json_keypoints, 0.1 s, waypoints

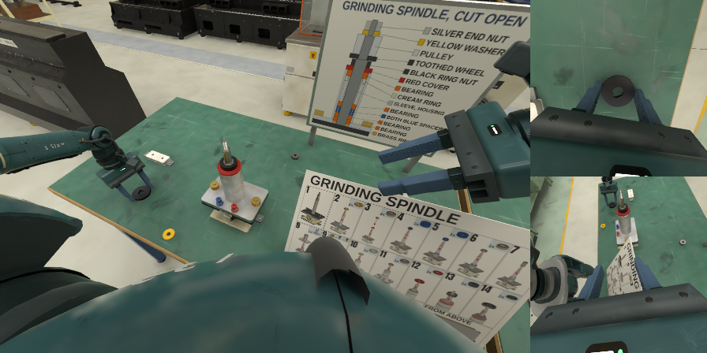R 339 -102 346, 6 74 -67, 100 -9 0, 54. L 381 524 16, -7 -19 -98, -94 33 0, 57. Base. Head 15 50. Camera 104 20 567, 62 17 -77, 26 -97 0
{"right": {"points": [330.9, -190.8, 426.4, 301.6, -98.6, 346.3, 375.7, -105.0, 346.4]}, "left": {"points": [389.0, 547.0, 133.5, 344.2, 536.9, 16.1, 417.0, 511.2, 15.9]}, "base": [0.0, 0.0, 0.000], "head": [0.263, 0.873]}

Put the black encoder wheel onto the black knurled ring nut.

{"right": {"points": [330.4, -191.3, 426.2, 301.5, -99.0, 346.1, 375.5, -105.9, 346.0]}, "left": {"points": [394.7, 528.4, 213.3, 353.0, 516.3, 96.1, 418.5, 493.2, 95.8]}, "base": [-0.1, 0.0, 0.000], "head": [0.257, 0.872]}
